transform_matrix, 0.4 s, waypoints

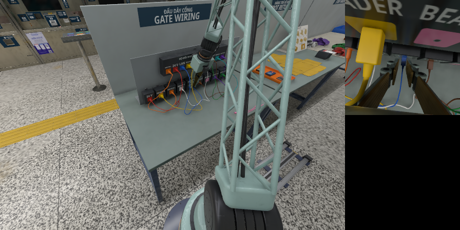R 751 -396 93, 31 1 -95, 3 -100 0, 24. Base. Head -29 44. Camera 52 170 630, 62 -35 -70, -48 -88 0
matrix: 0.951 0.030 0.308 0.751 0.029 -1.000 0.007 -0.396 0.308 0.002 -0.951 0.093; gripper: 0.024
base: 0.000 0.000 0.000
head: -0.505 0.776

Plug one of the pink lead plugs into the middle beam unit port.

matrix: 0.951 0.030 0.307 0.697 0.029 -1.000 0.007 -0.398 0.307 0.003 -0.952 0.214
